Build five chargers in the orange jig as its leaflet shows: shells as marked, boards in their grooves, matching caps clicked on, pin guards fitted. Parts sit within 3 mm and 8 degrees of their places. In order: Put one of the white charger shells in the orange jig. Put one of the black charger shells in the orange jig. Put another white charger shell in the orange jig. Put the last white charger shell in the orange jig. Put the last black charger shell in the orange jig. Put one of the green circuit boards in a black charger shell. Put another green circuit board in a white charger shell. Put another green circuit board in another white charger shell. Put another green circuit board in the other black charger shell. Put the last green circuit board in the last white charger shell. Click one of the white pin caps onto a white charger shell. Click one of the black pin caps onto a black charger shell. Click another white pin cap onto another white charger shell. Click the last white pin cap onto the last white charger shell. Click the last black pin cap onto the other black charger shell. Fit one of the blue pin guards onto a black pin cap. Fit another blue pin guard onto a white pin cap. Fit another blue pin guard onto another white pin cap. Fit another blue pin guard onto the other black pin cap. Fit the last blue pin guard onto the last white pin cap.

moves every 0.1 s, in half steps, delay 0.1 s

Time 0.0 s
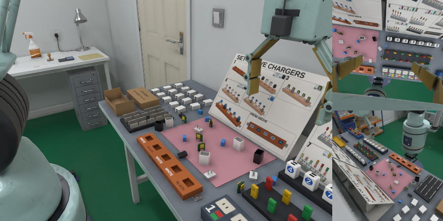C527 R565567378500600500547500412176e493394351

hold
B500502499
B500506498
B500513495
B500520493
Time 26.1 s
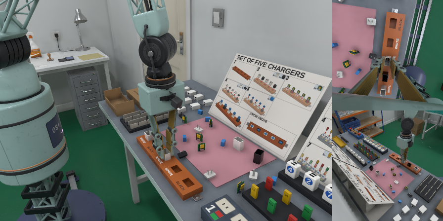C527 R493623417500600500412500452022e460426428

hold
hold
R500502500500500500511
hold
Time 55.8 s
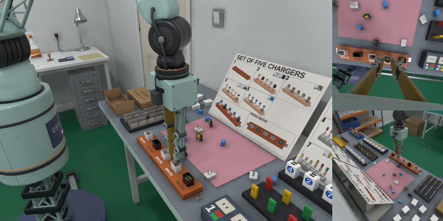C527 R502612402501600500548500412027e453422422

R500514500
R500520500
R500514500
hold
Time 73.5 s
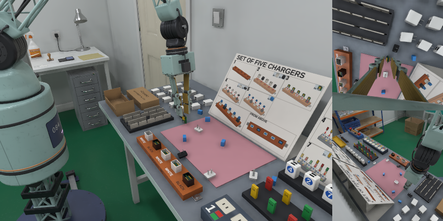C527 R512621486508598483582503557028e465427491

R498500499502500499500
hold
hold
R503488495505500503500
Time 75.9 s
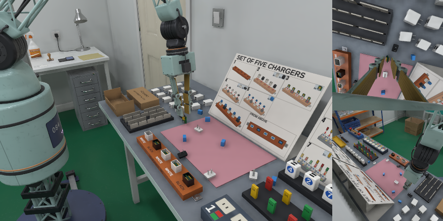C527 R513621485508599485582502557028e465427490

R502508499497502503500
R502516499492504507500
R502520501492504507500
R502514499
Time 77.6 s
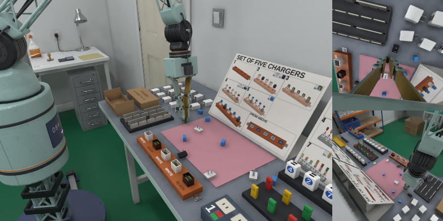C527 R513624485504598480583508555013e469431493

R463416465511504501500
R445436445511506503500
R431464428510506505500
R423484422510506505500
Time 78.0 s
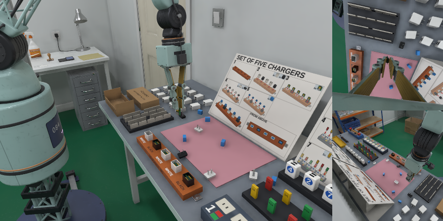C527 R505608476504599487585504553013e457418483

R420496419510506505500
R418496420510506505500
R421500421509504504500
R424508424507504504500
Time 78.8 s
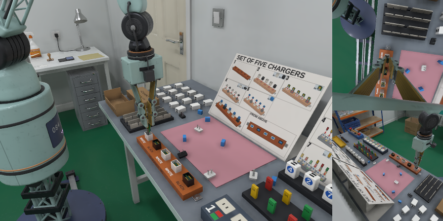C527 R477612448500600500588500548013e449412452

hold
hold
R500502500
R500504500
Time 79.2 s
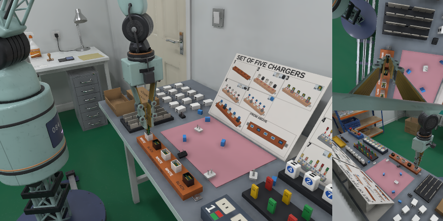C527 R477612447500600500588500548013e450413451

R500514500
R500520500
R500516500
hold
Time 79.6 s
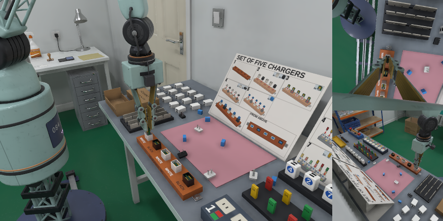C527 R477615447500600500588500548013e453415451

hold
hold
R500514500
R500526500
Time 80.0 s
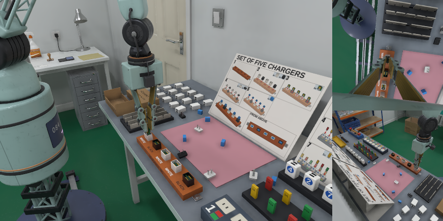C527 R477616447500600500588500548013e454415451

R500522500
hold
hold
R498502501
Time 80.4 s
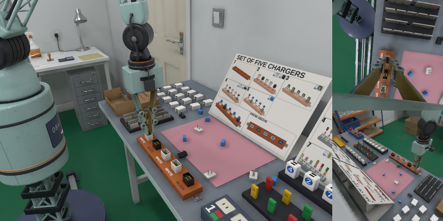C527 R477619448501600500588499548013e457418450

R498502501501500502511
hold
hold
hold
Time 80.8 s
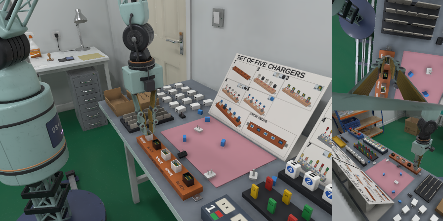C527 R476619448500600500588500548024e457418450

hold
hold
R516466504500498500500
R534434511500496500513
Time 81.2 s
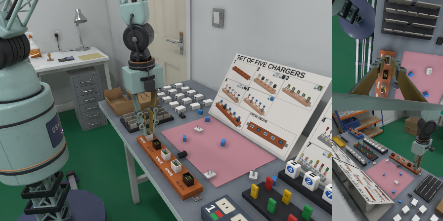C527 R477619448500600500588500548024e457418450

R562438521500494500500
R592468530500492500500
R608492535501492502500
R608498535500492500500
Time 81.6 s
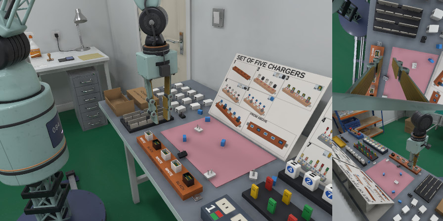C527 R492608453500600500585500552037e451412456

R610506535501492498500
R611510537501492498500
R606524534501492496500
R594542531501492496500
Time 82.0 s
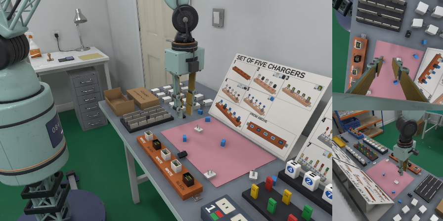C527 R515609460498600499582502557037e460419462

R564558521
R532560511503496495500
R512540505
R502514501
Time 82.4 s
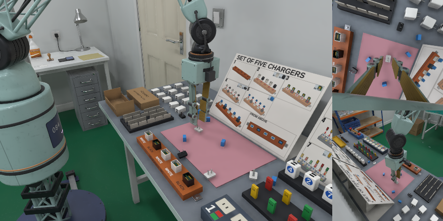C527 R527621464497600500580502560037e472432465

hold
hold
R499518498
R499534498499502498500
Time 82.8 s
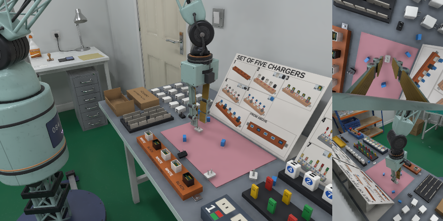C527 R527621464500600500580500560037e472432465

R500538500
R498526501
R500512500
hold
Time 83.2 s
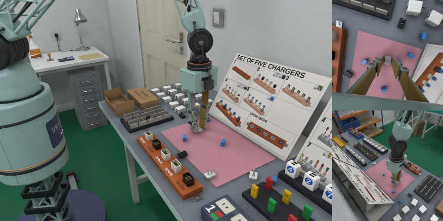C527 R527628464500600500580500559037e476437465

hold
R500500500500500500463
hold
hold
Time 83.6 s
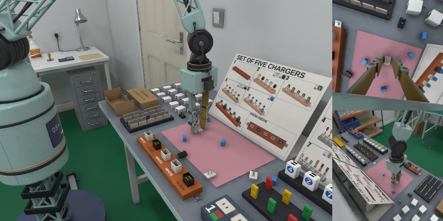C527 R527628464500600500580500559037e476437465

hold
hold
hold
hold
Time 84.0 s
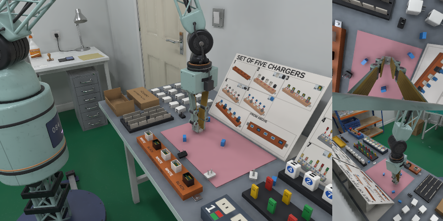C527 R527628464500600500580500559022e477437465

hold
R493462498500502500500
R482428495500504500500
R452418485500506500500
R426440476501506502500
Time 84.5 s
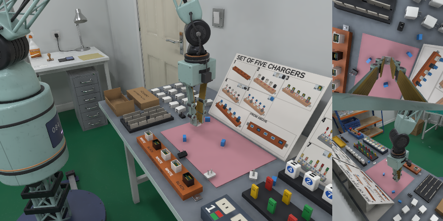C527 R524618463501600500582499558022e471431465

R406466469501506504500
R394484466501508504500
R392498467499508504500
R392498465499508504500
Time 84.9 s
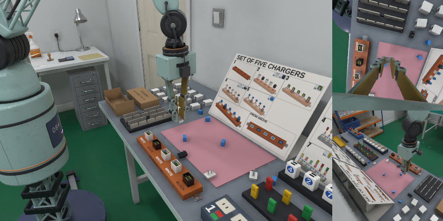C527 R504612457502600501585498553022e459419460

R392502465499506504500
R396510466497506505500
R418522476497506505500
R446532485
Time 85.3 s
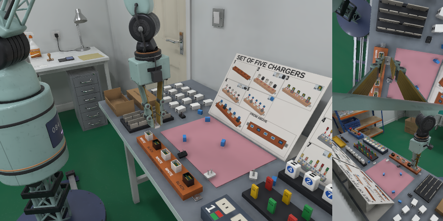C527 R481613449502600500587498549022e452414453

R475526493500502506500
hold
hold
hold
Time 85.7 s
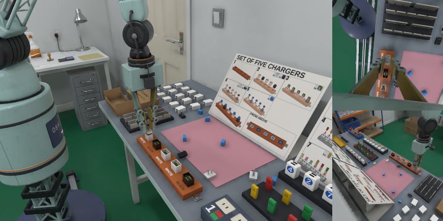C527 R476617447500600500588500548022e455416451

R500502500
R500506500
R502510499
R500512500
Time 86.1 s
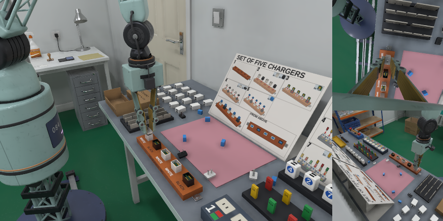C527 R477617447500600500588500548022e455417451

R500508500
R500504500
hold
hold
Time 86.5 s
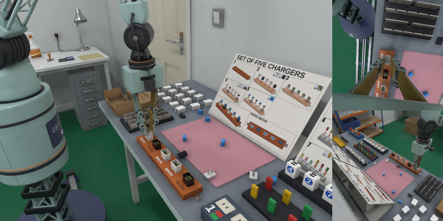C527 R477619447500600500588500548022e457418451

R500512500
R500518500
R500518500
hold
hold
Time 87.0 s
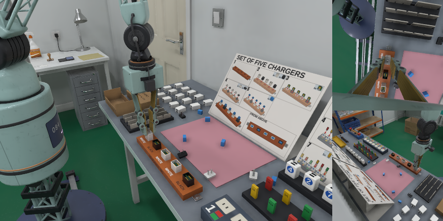C527 R477619447500600500588500548022e457418450

hold
R500504500
R500492500
R500490500
hold
R500498500
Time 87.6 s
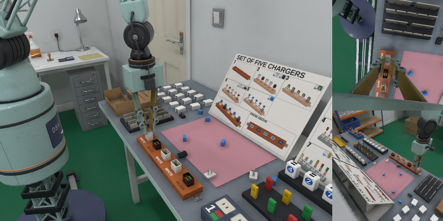C527 R477618447500600500588500548022e456417451

hold
hold
R500506500
R500510500500500500511
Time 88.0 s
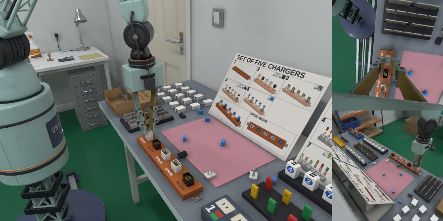C527 R477618447500600500588500548022e456417451

hold
hold
hold
hold
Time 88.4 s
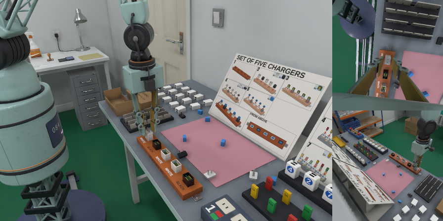C527 R477619447500600500588500548033e457418451

hold
R504462507
R511428518500500500504
R529424542500502500500
R552452566
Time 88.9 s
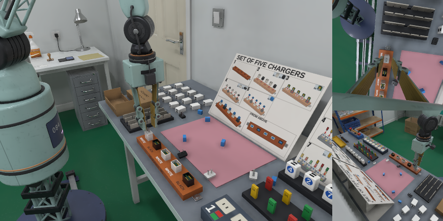C527 R477611449500600500588500548033e450412453

R562484586501502502500
R564502592
R569516593502502499500
R569516593
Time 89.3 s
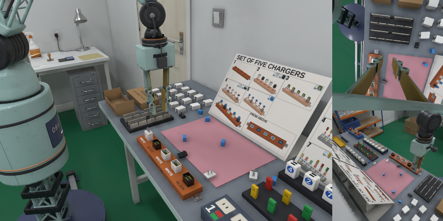C527 R489605465499600499589501546037e448410466

R567514595503502497500
R567518595
R561534588503502497500
R554552578
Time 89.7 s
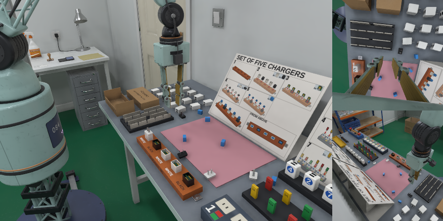C527 R503608485499600498589502545037e456417480

R538564553
R519562528505502496500
R507540510
hold
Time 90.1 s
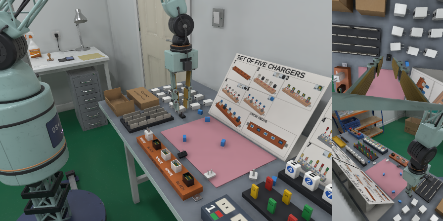C527 R511620497499600498590502543037e466428489

hold
R500500500
hold
hold
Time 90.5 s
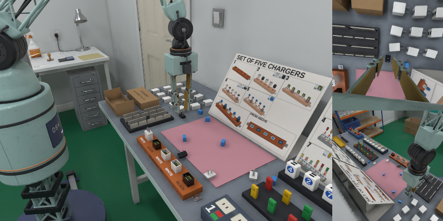C527 R512622497500600500590500543037e467429489

R500518500500498500500
R500534500
R502538501
R500526500
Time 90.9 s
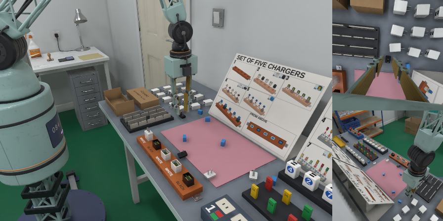C527 R512626497500600500590500544037e469431489

R500512500
R500504500
hold
R500500500500500500463
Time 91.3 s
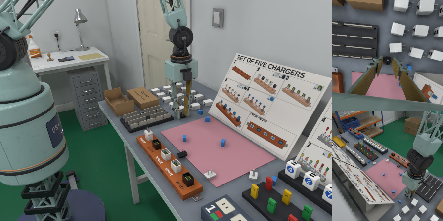C527 R512629497500600500590500544037e472434490

hold
hold
hold
hold
